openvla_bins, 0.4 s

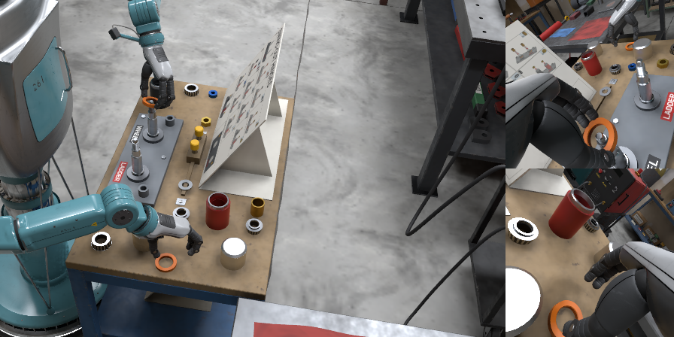R -179 184 1330, -7 70 71, 96 -15 24, 60, tips 15 10 124, 21 84 126, 4 84 126. L -258 -178 1532, -26 81 52, -72 -52 45, 43, tips 14 -12 125, 21 -70 125, 4 -70 125. Base. Camera 1123, 8 -70 -71

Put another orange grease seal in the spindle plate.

115 145 137 128 128 127 158 128 128 128 128 128 128 128 128 128 126 149 150 128 128 128 76 128 128 128 128 128 128 128 128 128 128 128 128
